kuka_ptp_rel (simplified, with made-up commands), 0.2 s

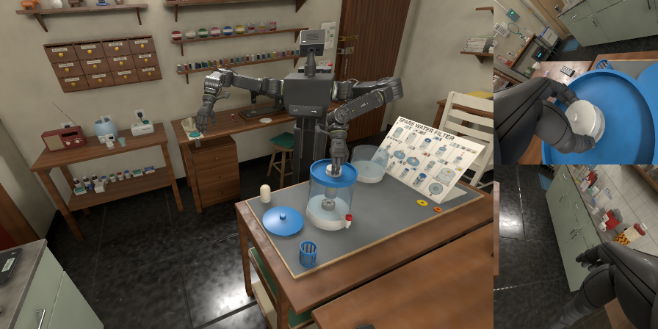R joints 125 57 -118 84 -88 60 -153, 610 -356 1133, 1 0 -100, 100 0 1, 81, tips 13 -10 103, 18 89 104, 3 90 105, -11 90 102, -24 88 86. L joints 111 40 -118 91 69 -61 73, 631 221 1026, 0 1 -100, -97 -25 -1, 51, tips 13 -9 104, 20 -72 105, 6 -72 105, -9 -36 47, -19 -35 43. Torso joints 722. Base. Camera 1527 265 1570, -77 -37 -52, -39 92 -7

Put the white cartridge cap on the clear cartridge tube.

R: PTP_REL {A1 -0.06, A2 -0.01, A3 -0.01, A4 -0.07, A5 0.02, A6 -0.05, A7 -0.05}
L: PTP_REL {A1 -2.25, A2 3.70, A3 2.83, A4 -2.51, A5 10.99, A6 9.07, A7 -28.59}
L: GRIP(35.8)
